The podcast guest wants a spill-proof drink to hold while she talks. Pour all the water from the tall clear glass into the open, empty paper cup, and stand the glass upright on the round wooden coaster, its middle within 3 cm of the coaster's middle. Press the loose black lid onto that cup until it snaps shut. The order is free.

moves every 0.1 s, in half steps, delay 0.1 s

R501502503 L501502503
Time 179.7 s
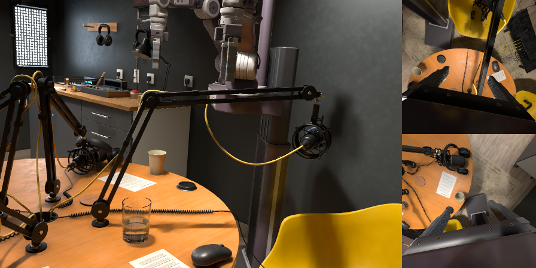C512 R453511629500600500494500600110e503443669 L518511516500600500506500400110e535435577

R494502523 L495496515497506497500
R486502554 L485486533491514489500
R477502587 L467490552484524480500
R469502610 L451504564478534471500
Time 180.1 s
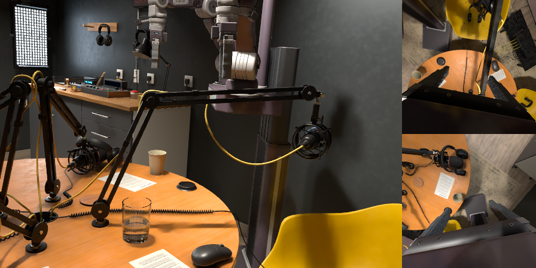C512 R451511636500600500494500600110e503442671 L516509519506600495499496400110e534434581

R465502617 L440530560473542468500
R465504615 L435560543471544467500
R470502602 L439584524473542468500
R476502583 L445598507472542469500
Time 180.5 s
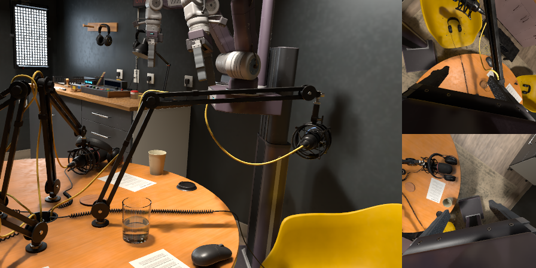C512 R444511660500600499494501600110e503439681 L504518530524593471467480408110e531432591

R486502554 L449606493472540471500
R494502523 L455608485474540472500
R500502506 L462608475473538474500
L469610466470538475500
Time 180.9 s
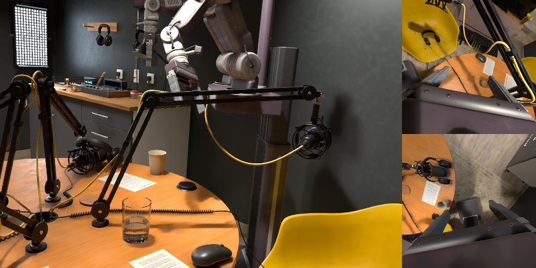C512 R441511669500600500494500600110e502439686 L493539528531577445437474427110e512438586

L474610457470540477500
L476606452470540477500
L479604444472542478500
L479602438472544478500
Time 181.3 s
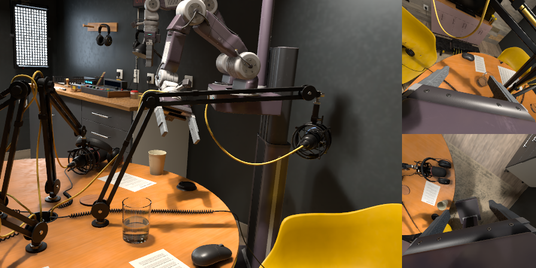C512 R441511669500600500494500600110e502439686 L487562519525558422415474454110e488459580

L481598432471544480500
L479596430470546482500
L473596430474550483500
L467594430477552482500
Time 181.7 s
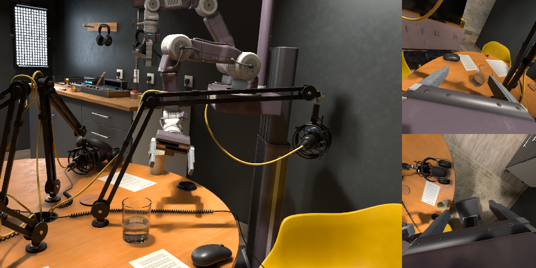C512 R441511669500600500494500600110e502439686 L481582505504538408402483489110e477490570

L463586435482550483500
L458578443491548484500
L462562456497540484500
L473544468503528486500
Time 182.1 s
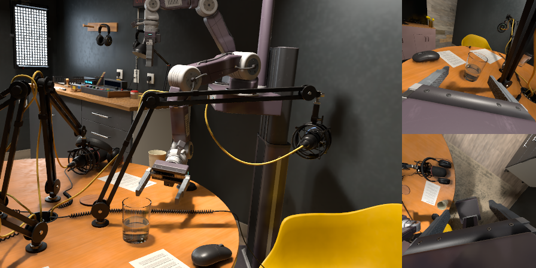C512 R441511669500600500494500600110e502439686 L472600493475530408403496525110e487516556

L484528478503516492500
L493514483501508496500
L499506489
L504502495
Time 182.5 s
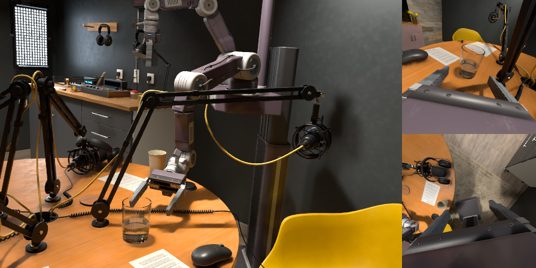C512 R441511669500600500494500600110e502439686 L468606489467533412406500535110e492521551

hold
hold
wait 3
R505502504
R504502506
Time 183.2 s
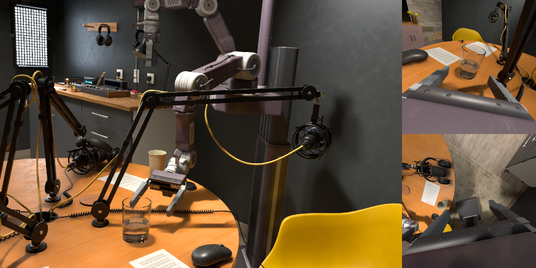C512 R441511669500600500494500600110e502439686 L468606488467533412406500535110e493521551

hold
hold
L501502498
L494508481
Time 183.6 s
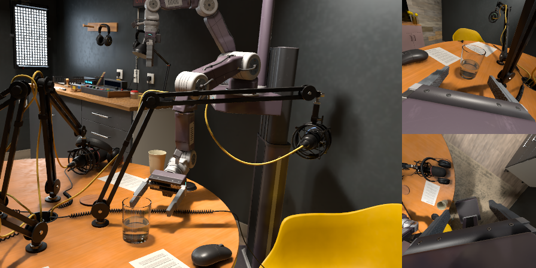C512 R441511669500600500494500600110e503439686 L468606488467533412406500535110e493521551

L486516459
L478524440
L474528428
L475526430
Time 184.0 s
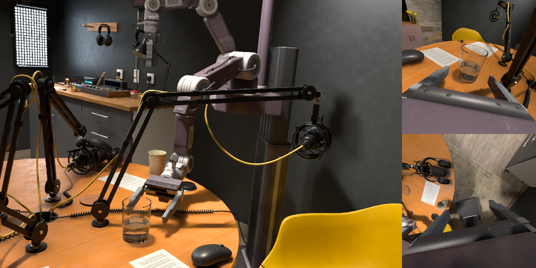C512 R441511669500600500494500600110e503439686 L465609480467533412406500535110e496525550

L478524442502500501500
L483518456
L491512471
L496506488
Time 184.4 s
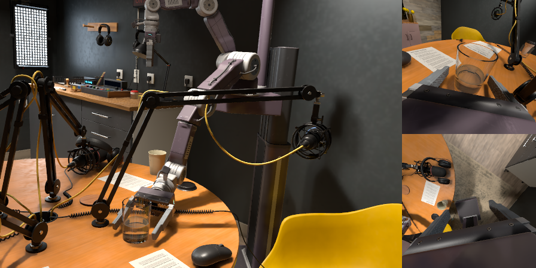C512 R441511669500600500494500600110e503439686 L460614467467533412406500535110e502536551

hold
L500502500
hold
hold
L500500500500500500460
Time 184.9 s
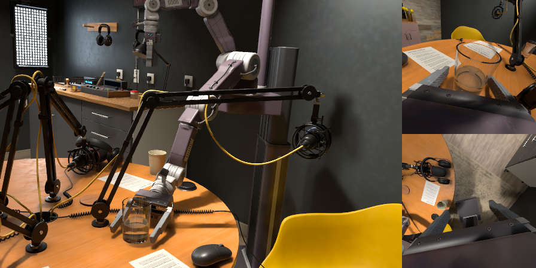C512 R441511669500600500494500600110e503439686 L460614466467534412406500535110e503538552

L500500500500500500460
L500502500500500500460
L500502500500500500460
L500502500500500500490
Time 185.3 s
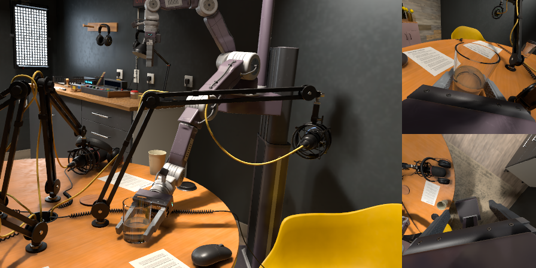C512 R441511669500600500494500600110e503439686 L460614465467534412406500535073e503538552

L500502500500500500490
L500502500500500500490
hold
hold
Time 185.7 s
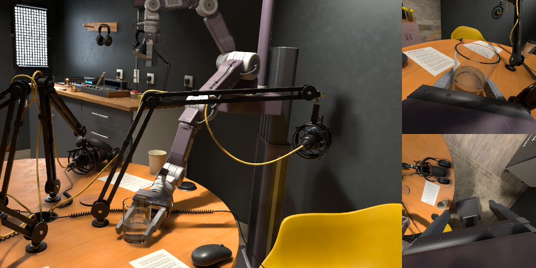C512 R441511669500600500494500600110e503439686 L460614465467534412406500535073e503538552

hold
hold
hold
hold
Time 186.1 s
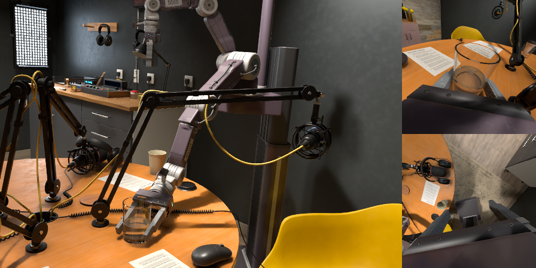C512 R441511669500600500494500600110e503439686 L460614465467534412406500535073e503538552

L500504500
hold
hold
hold
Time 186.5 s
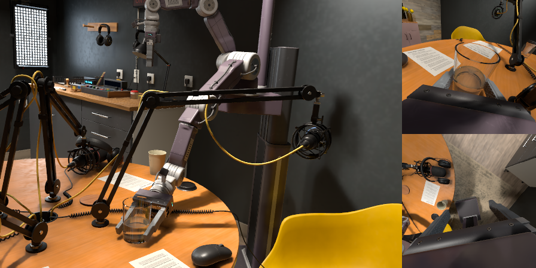C512 R441511669500600500494500600110e503439686 L460614465467534412406500535073e503538552

L501490504
L504476512
R503502503 L514458528497498501500
L526448549
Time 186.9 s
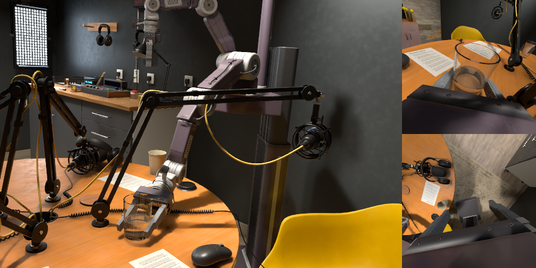C512 R441511669500600500494500600110e502439686 L461611467467534412406500535073e501534550

L535448571
L537454584498498499500
L538464593497496495500
L537470595495496490500
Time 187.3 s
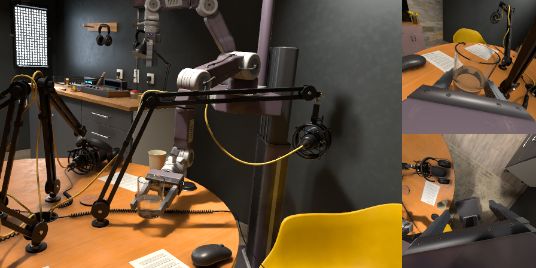C512 R441511669500600500494500600110e503439686 L468602483469534411406501534073e495518548

L537476597494498485500
L534480598493498483500
L533484602492498480500
L530486603491498478500
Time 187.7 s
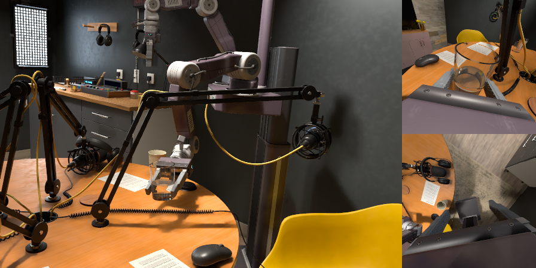C512 R441511669500600500494500600110e503439686 L475598504474535410406512532073e485513557

L528488605491498476500
L526490604491498476500
L526494604491498476500
L523496605493498478500
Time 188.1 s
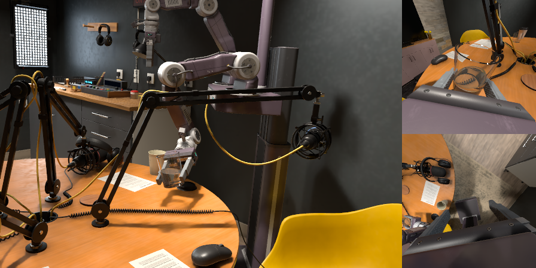C512 R441511669500600500494500600110e503439686 L481596525481534408409530530073e474514579

L521496606493498478500
L518498608494498479500
L514502608494498481500
L510504607495498484500
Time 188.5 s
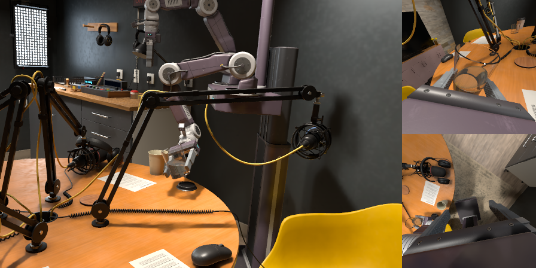C512 R441511669500600500494500600110e503439686 L485595548486532406415545527073e471516613

L508508606497498484500
L506510608496498486500
L501512608498498489500
L500512606497498490500
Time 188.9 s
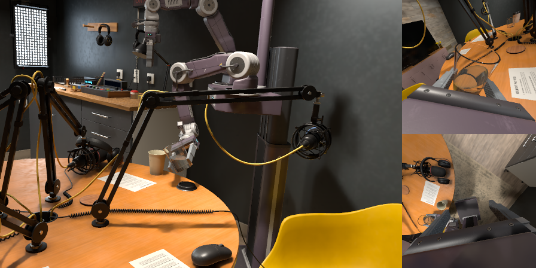C512 R441511669500600500494500600110e503439686 L486596571490529405420555525073e482516640

L498512594498498493500
L498514582499500496500
R503502499 L497512564
L497508547501500498500
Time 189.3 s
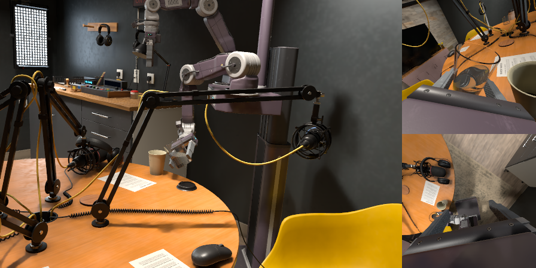C512 R441511670500600500494500600110e503439686 L485599590492528404422558524073e492517652

L498506531
L498504518
hold
hold
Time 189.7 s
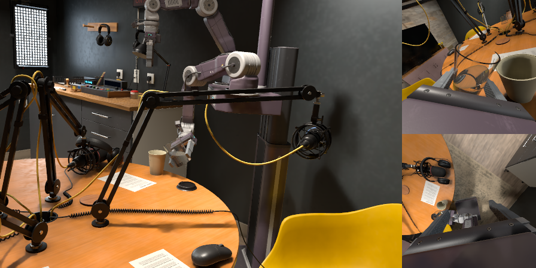C512 R441511670500600500494500600110e503439686 L484600596492529405423559524073e495519654

hold
hold
L499492502497500490500
L497482501494500481500
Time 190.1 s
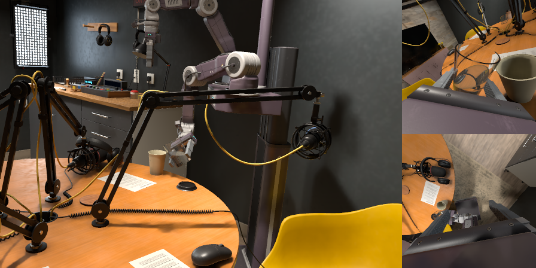C512 R441511670500600500494500600110e503439686 L484600595493528404423560524073e495519654

L496476501493498472500
L495474503490500467500
L495478503490500467500
L497484501491500470500
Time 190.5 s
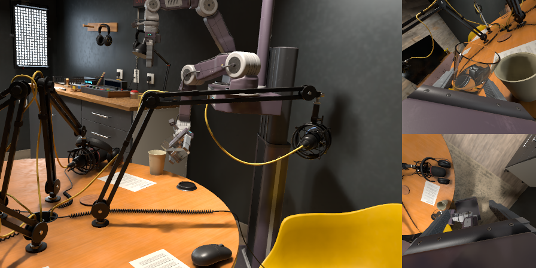C512 R441511670500600500494500600110e503439686 L483594596499524403438576519073e493518653

L503488499492500474500
L503490499494500479500
L503492499495500484500
L502494501496500486500
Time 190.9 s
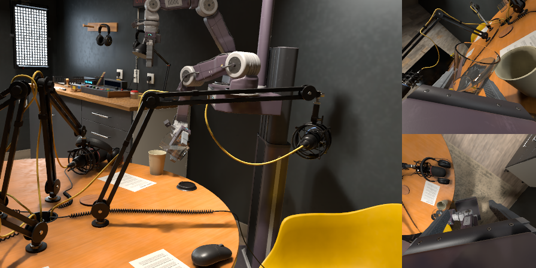C512 R441511670500600500494500600110e503439686 L483591596503518402453587515073e493519652

L502496501496500486500
L502496501498500489500
L503494499498500489500
L503494499496500488500
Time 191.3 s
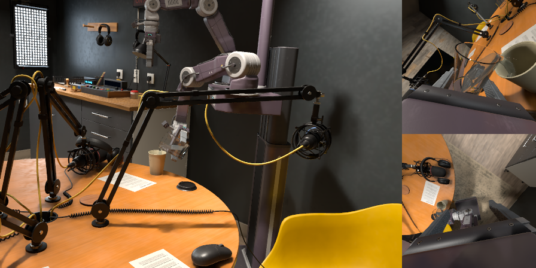C512 R441511670500600500494500600110e503439686 L483590596504516401462592513073e492520651

L500494500496500488500
L500494500496500488500
L500494500496500486500
L500494500496500486500
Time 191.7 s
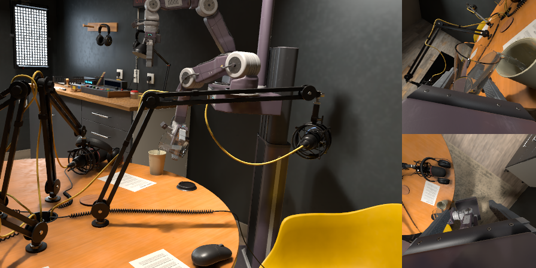C512 R441511670500600500494500600110e503439686 L483589596506512401471595510073e492521651

L500492500496502486500
L497492501497502484500
L497492501496500482500
L497492501494500481500
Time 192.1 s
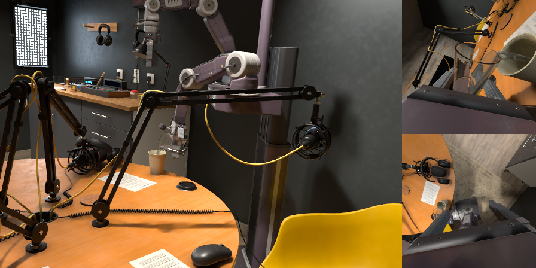C512 R441511670500600500494500600110e503439686 L482587596506509401483598507073e492522650

L496490501494500481500
L493490502494500479500
L493488502494500479500
L491488501493500478500
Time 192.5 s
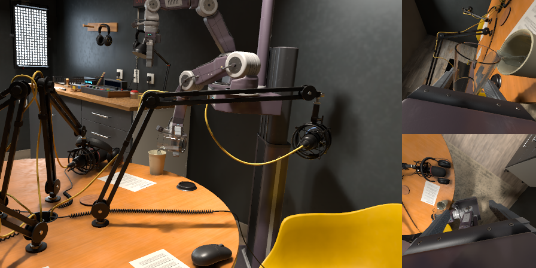C512 R441511670500600500494500600110e503439686 L481584597508503400498600503073e492524649

L489486502493500477500
L489486502495500477500
L490488503494500479500
L492490504495500484500
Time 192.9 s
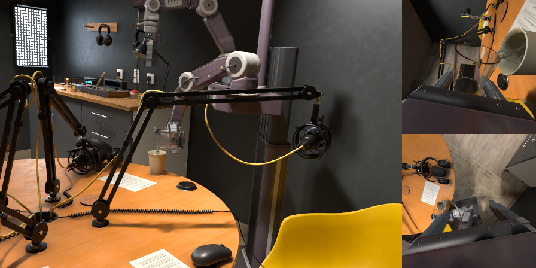C512 R441511670500600500494500600110e503439686 L479581597508498400515599499073e492526648

L496496501
L498500499499500497500
hold
hold
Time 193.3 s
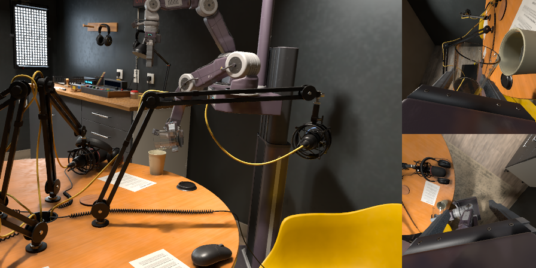C512 R441511670500600500494500600110e503439686 L478580597508495400521598497073e492527647

hold
hold
hold
hold
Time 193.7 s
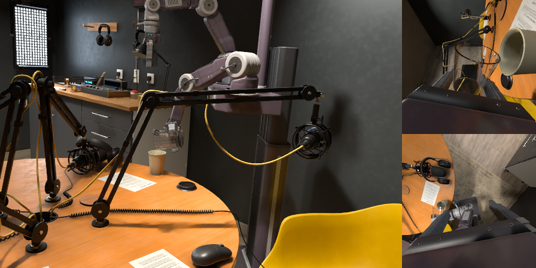C512 R441511670500600500494500600110e503439686 L478580597508495400521598497073e492527647

hold
hold
hold
hold
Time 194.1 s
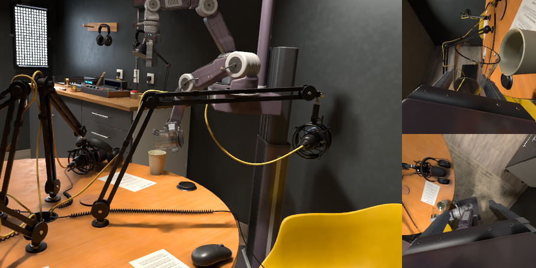C512 R441511670500600500494500600110e503439686 L478580597508495400521598497073e492527647

hold
hold
hold
hold
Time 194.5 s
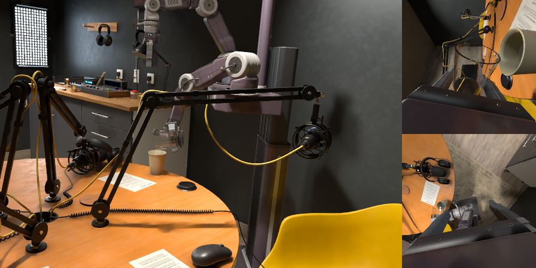C512 R441511670500600500494500600110e503439686 L478580597508495400521598497073e492527647

hold
L499498497508500513500
L497494490516500527500
L489488475524500540500
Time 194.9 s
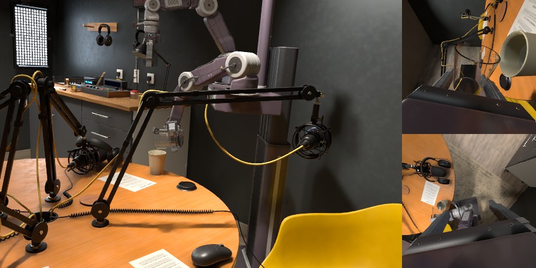C512 R441511670500600500494500600110e503439686 L477580597508499400515599500073e491525648

L478484459530500548500
L465484442531502553500
L452486429531502553500
L442494415531504553500
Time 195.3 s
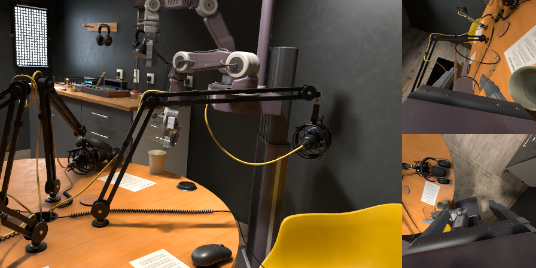C512 R441511670500600500494500600110e503439686 L471576587503522403480596521073e484504645

L434500408529508552500
L430508407527510551500
L428514408526510549500
L425522409523510546500
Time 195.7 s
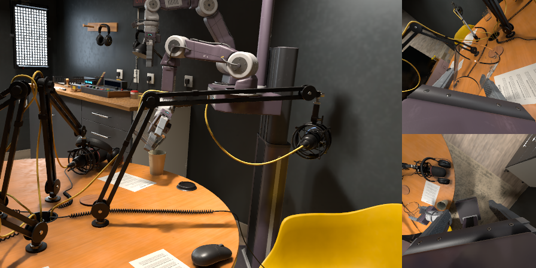C512 R441511669500600500494500600110e503439686 L457577568487541410449576542073e476489629

L422530412521512545500
L421536414521512545500
L423542417521512545500
L421546421518514546500
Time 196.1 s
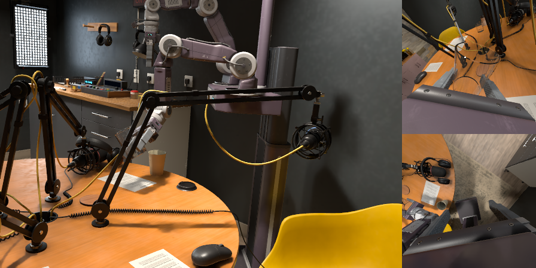C512 R441511669500600500494500600110e503439686 L440584549467547418433549555073e471489607

L422550425516516546500
L423556429517516548500
L427562435517516548500
L436564445513516542500
